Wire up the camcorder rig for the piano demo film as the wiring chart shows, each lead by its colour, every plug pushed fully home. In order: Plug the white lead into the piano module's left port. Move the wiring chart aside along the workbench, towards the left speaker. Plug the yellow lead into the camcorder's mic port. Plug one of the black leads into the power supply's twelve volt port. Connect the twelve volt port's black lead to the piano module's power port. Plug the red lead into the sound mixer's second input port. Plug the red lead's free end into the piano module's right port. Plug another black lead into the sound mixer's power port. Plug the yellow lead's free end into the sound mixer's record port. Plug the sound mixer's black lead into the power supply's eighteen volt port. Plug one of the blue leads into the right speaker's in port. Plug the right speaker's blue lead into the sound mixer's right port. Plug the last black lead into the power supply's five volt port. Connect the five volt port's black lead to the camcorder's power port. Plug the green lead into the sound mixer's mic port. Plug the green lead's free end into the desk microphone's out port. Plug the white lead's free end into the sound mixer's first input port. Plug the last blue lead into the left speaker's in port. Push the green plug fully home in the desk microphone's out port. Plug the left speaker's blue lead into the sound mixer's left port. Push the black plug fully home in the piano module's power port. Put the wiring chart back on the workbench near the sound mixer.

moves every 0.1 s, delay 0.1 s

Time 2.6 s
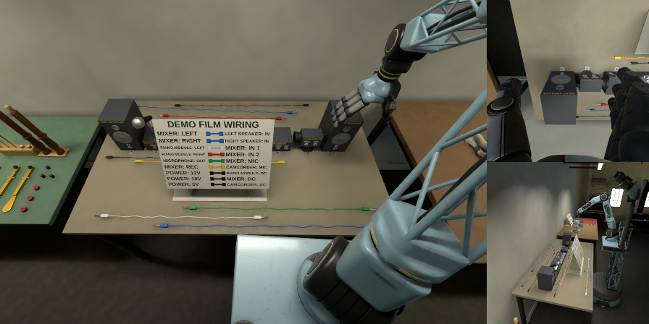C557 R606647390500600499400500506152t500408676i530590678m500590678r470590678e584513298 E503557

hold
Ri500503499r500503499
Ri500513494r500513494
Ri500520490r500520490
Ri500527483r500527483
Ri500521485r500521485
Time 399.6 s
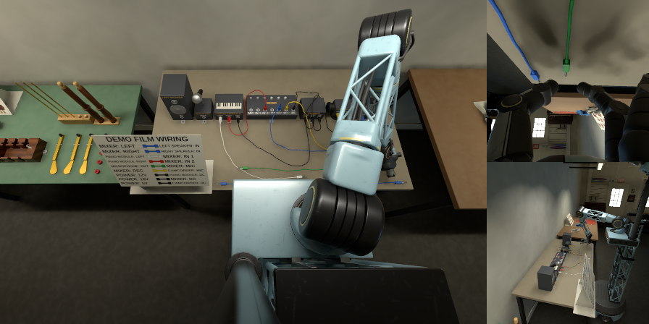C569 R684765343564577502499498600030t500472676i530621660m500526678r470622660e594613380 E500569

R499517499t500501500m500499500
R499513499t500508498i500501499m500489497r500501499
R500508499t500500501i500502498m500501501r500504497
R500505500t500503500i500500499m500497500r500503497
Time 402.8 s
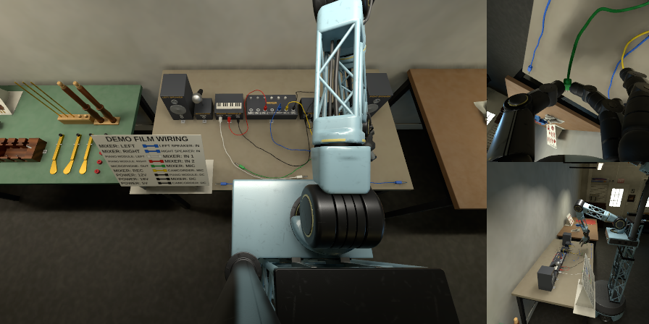C569 R637740353550586496451532581006t500483674i530594677m500513676r470595676e550581381 E500569

R450483513489486504500
R450485513490486504500
R449486514490486504500
R450487513490486504500
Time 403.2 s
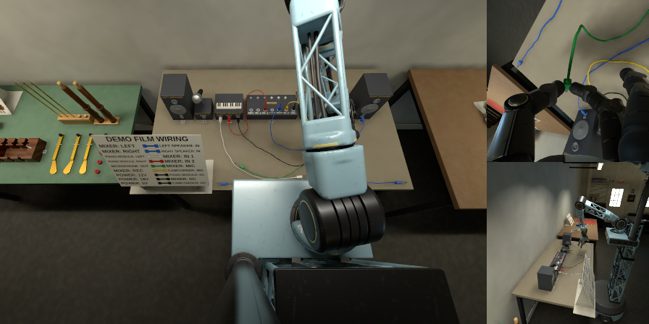C569 R616734358546588494433540563006t500483674i530594677m500513676r470595676e530571376 E500569

R449489514490485504500
R448491515490485503500
R448492515490485503500
R448493515490485503500
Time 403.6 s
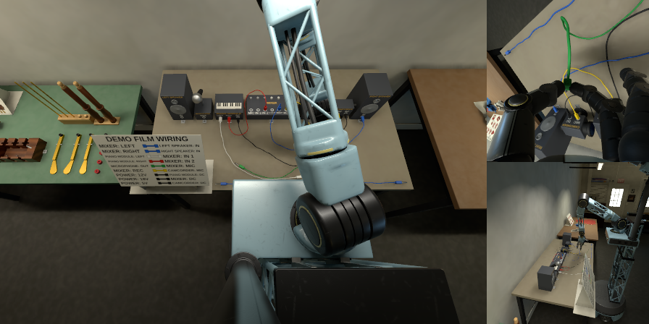C569 R593729364544589491419544539006t500483674i530594677m500513676r470595676e513563367 E500569

R449494515490485503500
R449495516490485502500
R449496517490485502500
R449497517490485502500e478495486
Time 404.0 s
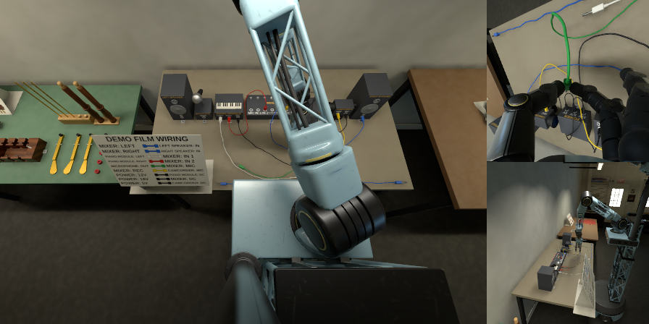C569 R571727371544589488412545512006t500483674i530594677m500513676r470595676e502558360 E500569

R451498518490485501500e479497488
R451498520490484501500e484499490
R453498521490484501500e488501493
R454498522490485500500e490503496
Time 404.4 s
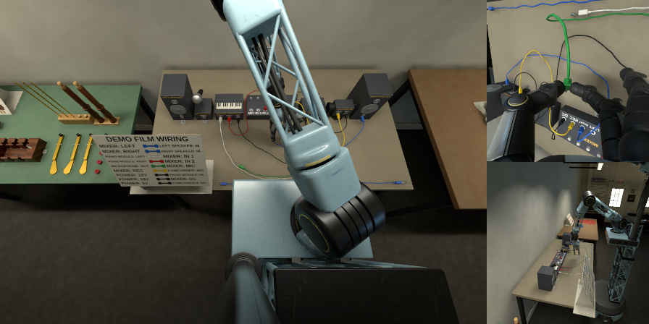C569 R550726380546588485411544484006t500483674i530594677m500513676r470595676e494558355 E500569

R456499523490485500500e492506499
R458499524489485500500
R461498525489485499500
R464497528489486499500
